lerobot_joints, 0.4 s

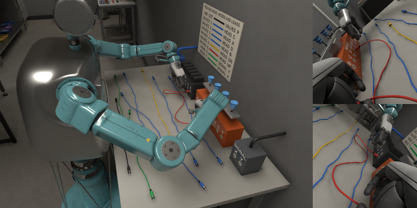R joints 68 33 -55 83 90 -71 -40, 542 -115 73, -2 8 -100, 21 97 7, 9, tips 17 30 107, 18 64 108, 6 43 74. L joints 62 39 -47 87 87 -73 -42, 544 167 74, 4 -7 -100, -26 96 -8, 9, tips 17 -30 107, 18 -64 108, 7 -44 74. Torso joints 283. Base. Camera 174 -790 716, 20 78 -60, 97 -25 0
{"right_j1.pos": 68.4, "right_j2.pos": 33.5, "right_j3.pos": -55.4, "right_j4.pos": 82.9, "right_j5.pos": 90.3, "right_j6.pos": -71.2, "right_j7.pos": -39.9, "right_grip.pos": 9, "right_thumb_x.pos": 17.3, "right_thumb_y.pos": 29.7, "right_thumb_z.pos": 107.1, "right_index_x.pos": 17.6, "right_index_y.pos": 64.0, "right_index_z.pos": 107.9, "right_middle_x.pos": 6.2, "right_middle_y.pos": 43.1, "right_middle_z.pos": 73.9, "left_j1.pos": 62.1, "left_j2.pos": 39.2, "left_j3.pos": -46.7, "left_j4.pos": 87.3, "left_j5.pos": 87.4, "left_j6.pos": -72.6, "left_j7.pos": -42.2, "left_grip.pos": 10, "left_thumb_x.pos": 17.4, "left_thumb_y.pos": -29.8, "left_thumb_z.pos": 107.2, "left_index_x.pos": 17.6, "left_index_y.pos": -64.4, "left_index_z.pos": 107.9, "left_middle_x.pos": 6.6, "left_middle_y.pos": -44.0, "left_middle_z.pos": 74.4, "t1.pos": 283.4, "forward.pos": 0.0, "left.pos": 0.0, "turn_left.pos": 0.0}

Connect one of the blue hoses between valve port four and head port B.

{"right_j1.pos": 67.0, "right_j2.pos": 40.8, "right_j3.pos": -55.2, "right_j4.pos": 93.6, "right_j5.pos": 82.2, "right_j6.pos": -68.1, "right_j7.pos": -18.4, "right_grip.pos": 18, "right_thumb_x.pos": 17.5, "right_thumb_y.pos": 25.3, "right_thumb_z.pos": 106.7, "right_index_x.pos": 17.3, "right_index_y.pos": 69.0, "right_index_z.pos": 108.0, "right_middle_x.pos": 6.6, "right_middle_y.pos": 43.4, "right_middle_z.pos": 73.8, "left_j1.pos": 59.8, "left_j2.pos": 46.5, "left_j3.pos": -45.2, "left_j4.pos": 95.7, "left_j5.pos": 81.1, "left_j6.pos": -69.9, "left_j7.pos": -23.9, "left_grip.pos": 18, "left_thumb_x.pos": 17.0, "left_thumb_y.pos": -25.0, "left_thumb_z.pos": 106.7, "left_index_x.pos": 17.3, "left_index_y.pos": -69.3, "left_index_z.pos": 107.9, "left_middle_x.pos": 6.6, "left_middle_y.pos": -43.3, "left_middle_z.pos": 74.6, "t1.pos": 283.3, "forward.pos": 0.1, "left.pos": 0.0, "turn_left.pos": 0.0}
